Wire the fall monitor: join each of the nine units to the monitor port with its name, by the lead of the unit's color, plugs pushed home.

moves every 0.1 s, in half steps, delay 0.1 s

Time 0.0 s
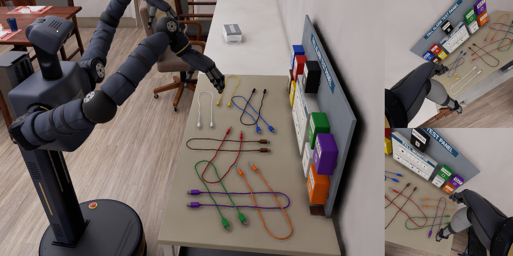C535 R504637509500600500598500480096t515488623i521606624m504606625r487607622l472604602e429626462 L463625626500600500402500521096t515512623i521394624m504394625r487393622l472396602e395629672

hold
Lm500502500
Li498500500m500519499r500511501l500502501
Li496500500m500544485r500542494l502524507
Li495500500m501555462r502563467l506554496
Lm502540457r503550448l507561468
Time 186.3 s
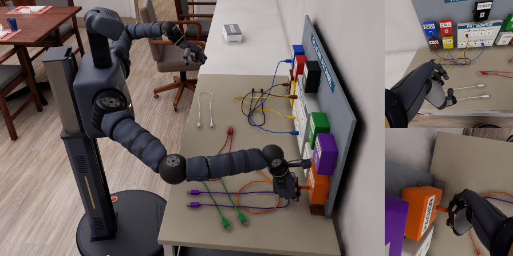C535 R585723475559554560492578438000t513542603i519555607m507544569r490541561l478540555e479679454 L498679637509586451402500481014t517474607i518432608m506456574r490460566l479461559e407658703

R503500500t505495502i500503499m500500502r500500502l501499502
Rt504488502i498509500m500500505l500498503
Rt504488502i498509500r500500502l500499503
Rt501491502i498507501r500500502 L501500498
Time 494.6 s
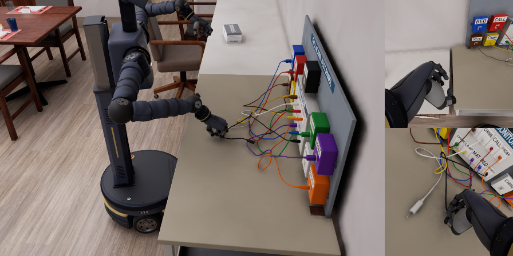C535 R520733567500600506600500505000t518542606i519554608m507545562r490543556l478542551e428667522 L510679733509587451402500481013t517473607i517433607m506457574r490460566l479461559e418659799

R512464494
R518450493
R523442492
R527438490
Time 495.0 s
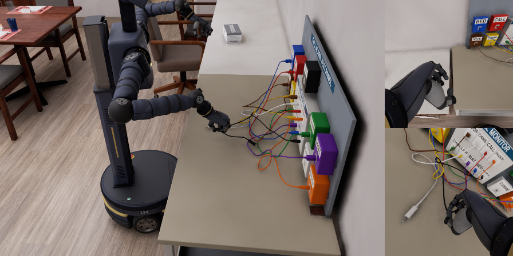C535 R523725566500600506600500504000t518542606i519554608m507545562r490543556l478542551e428667522 L510679733509587451402500481013t517473607i517433607m506457574r490460566l479461559e418659799

R533438490
R538442489
R542446487
R546448485
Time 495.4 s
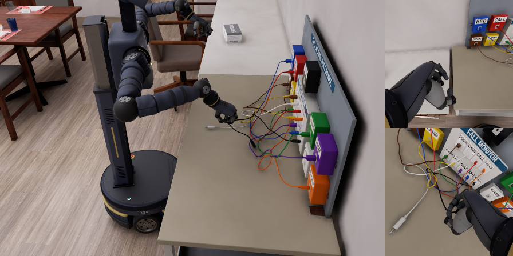C535 R530712564500600506600500504000t518542606i519554608m507545562r490543556l478542551e433665522 L510679733509587451402500481013t517473607i517433607m506457574r490460566l479461559e418659799

R549452484
R552458484
R555460483498500499500
R552456484
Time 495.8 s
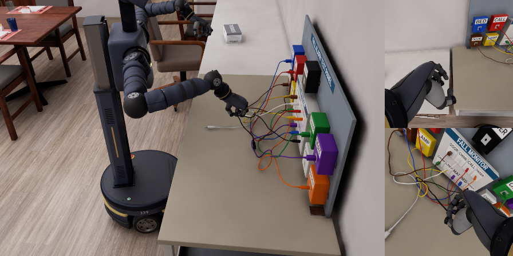C535 R541702560500600506600500505000t518542606i519554608m507545562r490543556l478542551e442662523 L510679733509587451402500481013t517473607i517433607m506457574r490460566l479461559e418659799

R544452485
R528450489
R513450492
R504456495
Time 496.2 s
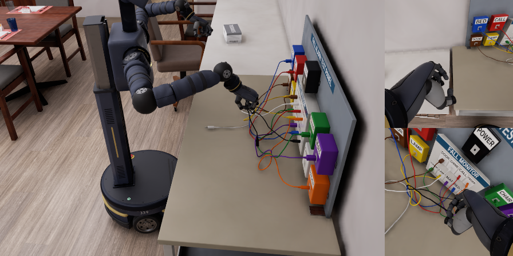C535 R549692557500600505600500505000t518542606i519554608m507545562r490543556l478542551e451658524 L510679733509587451402500481013t517473607i517433607m506457574r490460566l479461559e418659799

R500466497
R500480497
hold
hold
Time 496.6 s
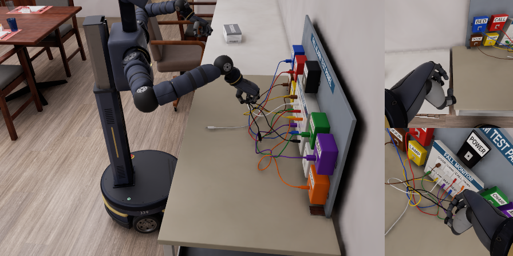C535 R549686557500600505600500505000t518542606i519554608m507545562r490543556l478542551e452657525 L510679733509587451402500481013t517473607i517433607m506457574r490460566l479461559e418659799

hold
hold
hold
hold
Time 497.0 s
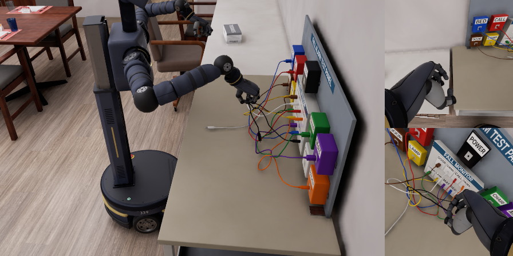C535 R549686557500600505600500505000t518542606i519554608m507545562r490543556l478542551e452657525 L510679733509587451402500481013t517473607i517433607m506457574r490460566l479461559e418659799

R500478500
R497456500
R487442500
R476442499
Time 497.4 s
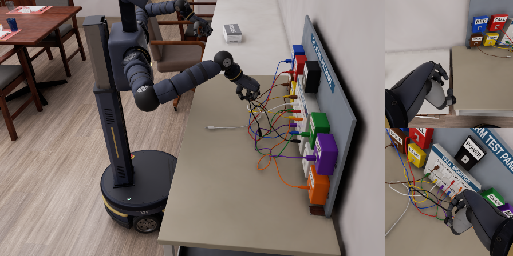C535 R549680557500600505600499505000t518542606i519554608m507545562r490543556l478542551e453656525 L510679733509587451402500481013t517473607i517433607m506457574r490460566l479461559e418659799

R457460498
R441484499
R437508498
R442524497
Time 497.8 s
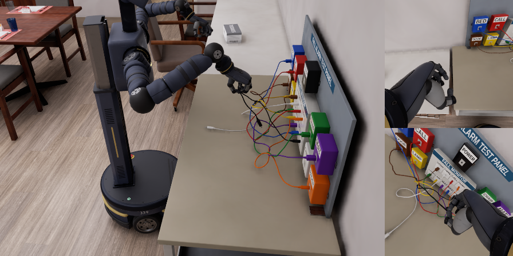C535 R539673557501600505600499505000t518542606i519554608m507545562r490543556l478542551e449658524 L510679733509587451402500481013t517473607i517433607m506457574r490460566l479461559e418659799

R458546496
R476560499
R488568499
R493568500
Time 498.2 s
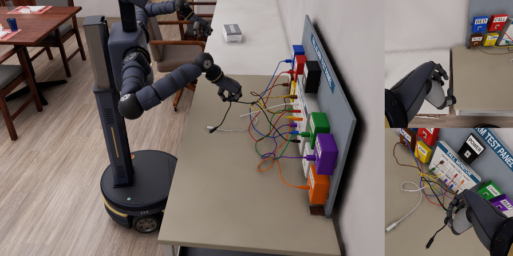C535 R531684556500600505600499504000t518542606i519554608m507545562r490543556l478542551e438663522 L510679733509587451402500481013t517473607i517433607m506457574r490460566l479461559e418659799

R492568501e474516501
R486566505e474516501
R481564508e472514501
R473564512
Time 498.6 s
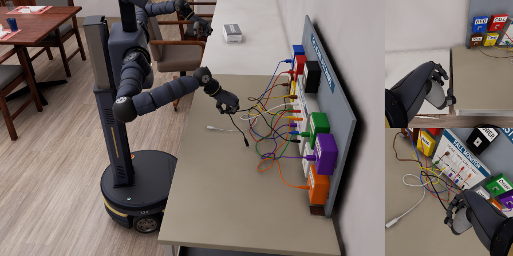C535 R529699557500600505600500505000t518542606i519554608m507545562r490543556l478542551e432666522 L510679733509587451402500481013t517473607i517433607m506457574r490460566l479461559e418658799

R469560514
R470558517
R470560517
R471560516
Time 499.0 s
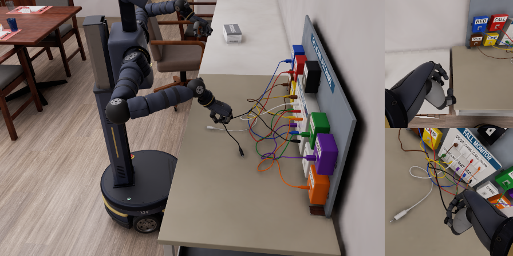C535 R523712560500600505600500505000t518542606i519554608m507545562r490543556l478542551e426667523 L510679733509587451402500481013t517473607i517433607m506457574r490460566l479461559e418658799

R471558516e478508503
R470558517e482508504
R472552514e485504504
R476546512e490500503
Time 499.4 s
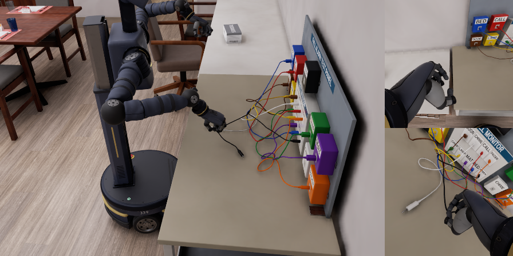C535 R516725564500600505600500505000t518542606i519554608m507545562r490543556l478542551e421669523 L510679733509587451402500481013t517473607i517433607m506457574r490460566l479461559e418659799

R480538510e493500502
R486528509e496504502
R492516504e497502500
hold
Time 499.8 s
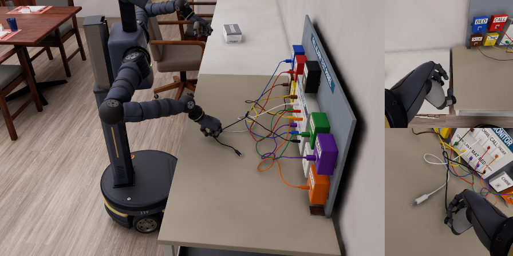C535 R513732566500600505600500504000t518542606i519554608m507545562r490543556l478542551e419669524 L510679733509587451402500481013t517473607i517433607m506457574r490460566l479461559e418659799

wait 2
Rt506528472i509469471
Rt504522480i506475479m500499503r500499502l500499501
Rt501506493i502491493m499498507r500499504l500499503
Rt500494500i500504500m499499507r500496507l501497506
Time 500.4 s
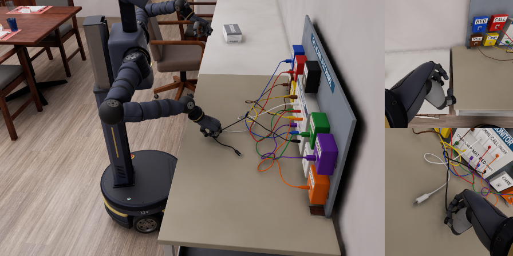C535 R513733566500600505600500504000t518542606i519554608m507545563r490543556l478541551e419669524 L510679733509587451402500481013t517473607i517433607m506457574r490460566l479461559e418659799

Rt499492500i499507500r500498507l501498507
Rt499492501i499507501m500500502r500499505
Rt499496501i499505501m500500502r500501503
Rm500500502r500500502
